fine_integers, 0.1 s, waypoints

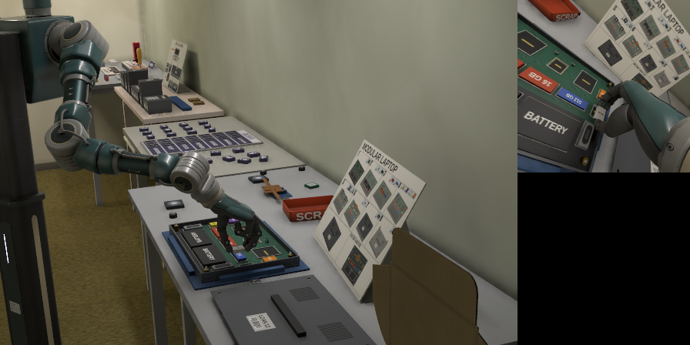R 5 -695 70, 0 1 -100, 81 -59 0, 25, tips 15 26 125, 24 66 126, 6 67 125, -10 41 57, -22 41 53. Base. Camera -1224 -1693 704, 77 58 -28, 59 -80 -4
518,-69527,6989,-27998,-14156,-98,2527,1484,2583,12451,2423,6557,12558,628,6663,12545,-1024,4142,5738,-2169,4087,5260,0,0,0

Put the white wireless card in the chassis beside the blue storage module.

1703,-71138,3989,-28077,-13954,-72,1158,1684,3383,12351,2323,6104,12452,619,6216,12387,-1024,4242,5738,-2104,4008,5411,4,4,7
